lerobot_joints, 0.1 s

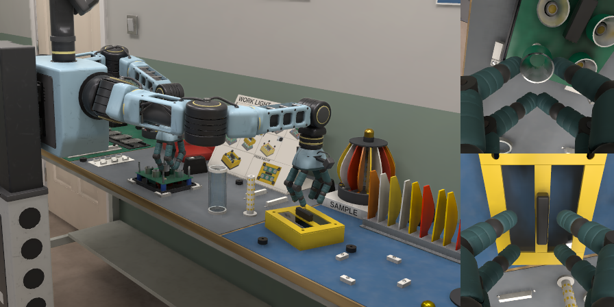R joints 69 81 -69 79 -93 90 11, 444 -542 100, -1 0 -100, -98 22 1, 34, tips 19 -25 131, 19 25 131, -19 25 131, -19 -25 130. L joints 98 9 -103 103 -85 76 113, 360 -49 82, 0 0 -100, 94 35 0, 22, tips 19 19 131, 19 -20 131, -19 -6 127, -19 6 127. Torso joints 653. Base. Camera -649 -1520 604, 63 74 -26, 77 -64 2
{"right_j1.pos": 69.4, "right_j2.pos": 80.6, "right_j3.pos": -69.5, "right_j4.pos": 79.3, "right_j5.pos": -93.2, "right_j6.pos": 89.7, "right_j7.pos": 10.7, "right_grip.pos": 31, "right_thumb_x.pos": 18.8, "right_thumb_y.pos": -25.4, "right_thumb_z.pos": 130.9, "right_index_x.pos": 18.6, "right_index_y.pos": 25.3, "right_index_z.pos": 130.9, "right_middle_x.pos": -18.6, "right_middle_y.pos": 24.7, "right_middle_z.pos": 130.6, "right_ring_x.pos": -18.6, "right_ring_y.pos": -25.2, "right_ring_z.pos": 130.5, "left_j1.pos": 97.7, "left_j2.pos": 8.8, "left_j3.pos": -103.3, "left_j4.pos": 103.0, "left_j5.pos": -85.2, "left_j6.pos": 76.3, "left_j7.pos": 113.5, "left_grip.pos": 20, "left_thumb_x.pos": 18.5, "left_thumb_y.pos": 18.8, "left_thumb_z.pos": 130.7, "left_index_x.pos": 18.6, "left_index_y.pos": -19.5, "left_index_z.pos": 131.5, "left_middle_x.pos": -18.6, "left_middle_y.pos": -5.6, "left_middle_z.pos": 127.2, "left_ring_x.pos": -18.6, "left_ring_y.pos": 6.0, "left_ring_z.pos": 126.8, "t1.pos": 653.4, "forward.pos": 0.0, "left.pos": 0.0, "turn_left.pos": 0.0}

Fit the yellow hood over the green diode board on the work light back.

{"right_j1.pos": 69.2, "right_j2.pos": 80.8, "right_j3.pos": -69.6, "right_j4.pos": 79.7, "right_j5.pos": -93.0, "right_j6.pos": 89.6, "right_j7.pos": 10.8, "right_grip.pos": 29, "right_thumb_x.pos": 18.8, "right_thumb_y.pos": -22.8, "right_thumb_z.pos": 130.9, "right_index_x.pos": 18.6, "right_index_y.pos": 23.1, "right_index_z.pos": 130.8, "right_middle_x.pos": -18.6, "right_middle_y.pos": 22.7, "right_middle_z.pos": 130.5, "right_ring_x.pos": -18.6, "right_ring_y.pos": -23.3, "right_ring_z.pos": 130.5, "left_j1.pos": 97.6, "left_j2.pos": 8.9, "left_j3.pos": -103.5, "left_j4.pos": 103.2, "left_j5.pos": -85.4, "left_j6.pos": 76.2, "left_j7.pos": 113.6, "left_grip.pos": 7, "left_thumb_x.pos": 18.5, "left_thumb_y.pos": 5.9, "left_thumb_z.pos": 126.3, "left_index_x.pos": 18.6, "left_index_y.pos": 2.4, "left_index_z.pos": 123.2, "left_middle_x.pos": -18.6, "left_middle_y.pos": 2.1, "left_middle_z.pos": 122.8, "left_ring_x.pos": -18.6, "left_ring_y.pos": -1.7, "left_ring_z.pos": 122.7, "t1.pos": 653.4, "forward.pos": 0.0, "left.pos": -0.1, "turn_left.pos": 0.0}
